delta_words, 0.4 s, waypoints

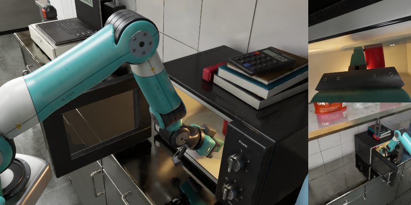R 197 607 700, 75 56 36, -43 0 90, 0. Camera 682, 0 54 84, 100 0 0

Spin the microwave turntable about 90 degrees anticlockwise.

R right 13 down 2 near 3 cw 1
